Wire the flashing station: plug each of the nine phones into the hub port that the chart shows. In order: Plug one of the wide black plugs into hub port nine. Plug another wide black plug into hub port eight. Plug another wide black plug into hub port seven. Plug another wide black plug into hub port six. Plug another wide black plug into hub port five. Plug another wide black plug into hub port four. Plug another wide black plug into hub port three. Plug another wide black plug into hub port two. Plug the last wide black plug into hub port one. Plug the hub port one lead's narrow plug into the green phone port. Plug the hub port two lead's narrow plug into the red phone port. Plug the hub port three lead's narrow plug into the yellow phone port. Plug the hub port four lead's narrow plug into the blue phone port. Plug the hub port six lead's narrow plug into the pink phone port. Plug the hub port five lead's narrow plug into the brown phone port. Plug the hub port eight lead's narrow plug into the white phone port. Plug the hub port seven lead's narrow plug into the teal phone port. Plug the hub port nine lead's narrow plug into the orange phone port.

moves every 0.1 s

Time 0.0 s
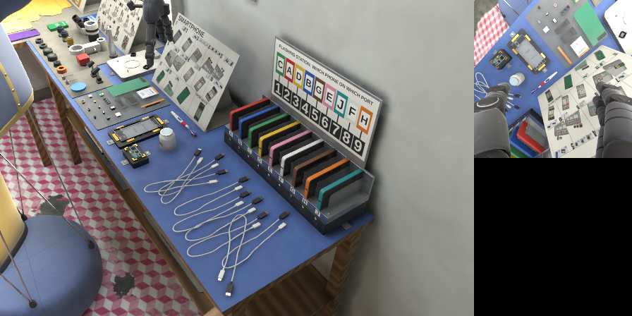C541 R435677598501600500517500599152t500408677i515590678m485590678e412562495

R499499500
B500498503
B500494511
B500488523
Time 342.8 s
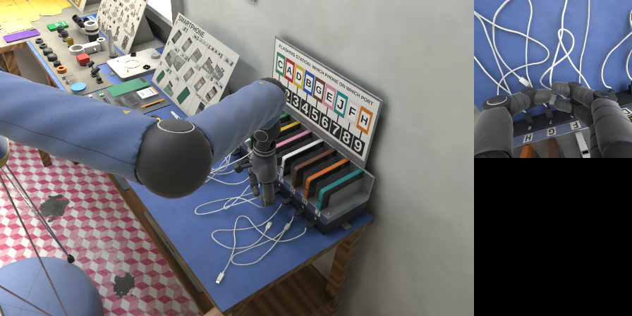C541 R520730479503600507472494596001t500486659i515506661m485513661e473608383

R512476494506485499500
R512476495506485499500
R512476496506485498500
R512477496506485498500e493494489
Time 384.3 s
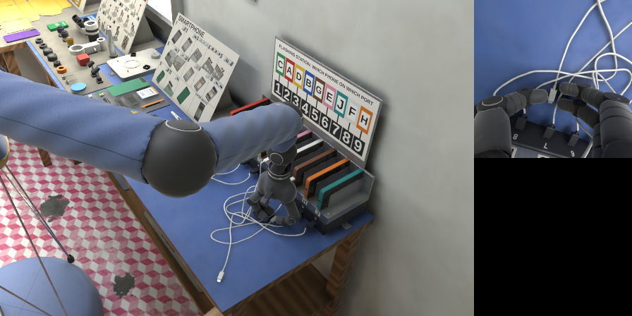C541 R527745469498600501418498558016t500480659i515519661m485518661e474611387

R496503502499511502500
R498501500
R496500497
R493499495m500500499
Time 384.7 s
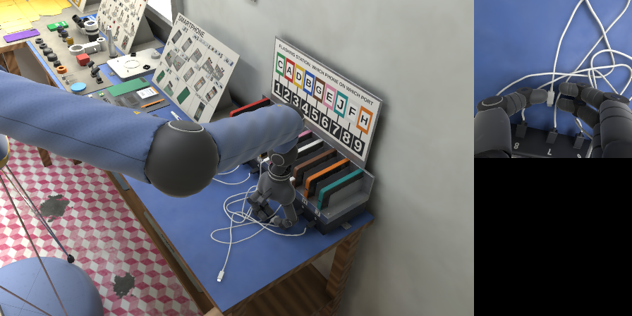C541 R527746469497600500425497566016t500480659i515519660m485518661e475612387

R491499493
R491499492
R491499493
R491498494
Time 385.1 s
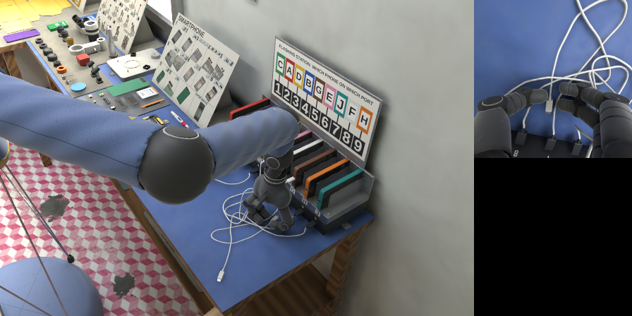C541 R523746466497600501424497565016t500480659i515519660m485518660e473612383

R493497495m500501500
R496494497501499499500
R501493502502498498500
R506494507502496498500
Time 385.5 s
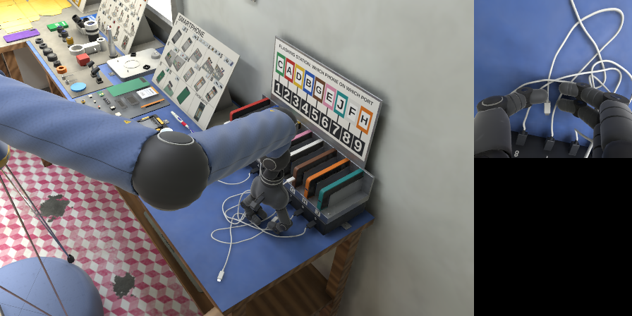C541 R522745465498600502423497564016t500480659i515519660m485519660e471612380

R509497510501495498500e506498510
R510499509501495498500e506497510
R507499507
hold
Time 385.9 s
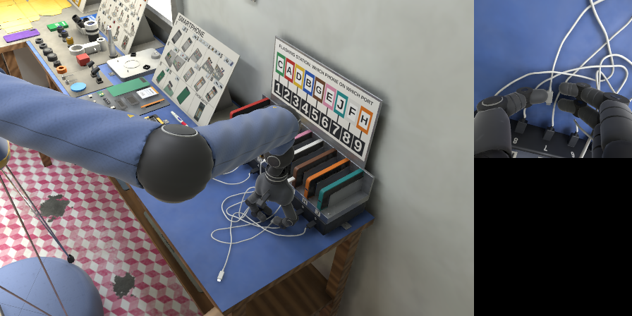C541 R526745468500600503420498559016t500480659i515519660m485519660e473611383

hold
R499498499500499500500
R499499500
hold
